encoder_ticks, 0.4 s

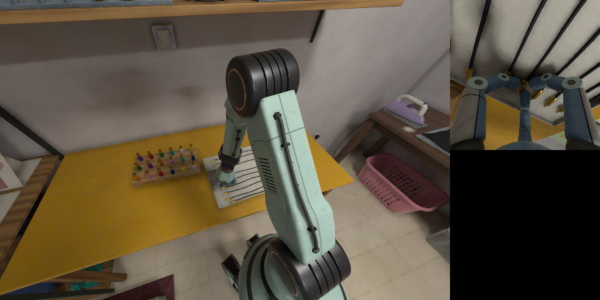R joints 10 29 130 -136 -11 -39, 363 -42 8, 10 9 -99, -97 23 -8, 17, tips 0 -17 133, 14 8 133, -14 8 133. Torso joints 266. Base. Head -34 49. Camera 38 166 713, 55 -37 -75, -56 -83 0
2160,2378,3526,499,1927,1599,17,0,-17,133,14,8,133,-14,8,133,266,0,0,2048,1660,2603

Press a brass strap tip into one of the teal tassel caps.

2160,2388,3524,529,1933,1568,17,0,-17,133,14,8,132,-14,8,132,266,0,0,2048,1661,2603
